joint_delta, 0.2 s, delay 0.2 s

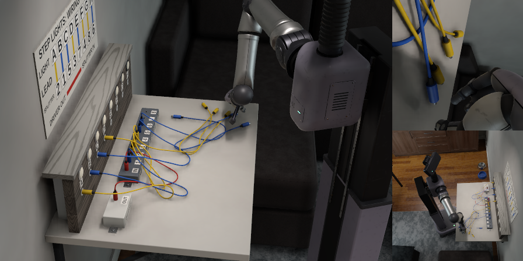R joints -10 101 117 128 24 84 -57, 116 -463 33, -53 -31 -79, 43 -90 6, 15, tips 12 19 104, 13 59 105, 6 36 62, -8 34 55. Torso joints 832. Base. Camera 782 1289 1213, -23 -79 -57, -96 27 2

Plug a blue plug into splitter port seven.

R490476474480461493519499t500500500i500500500m500500499r500500500 B500500500
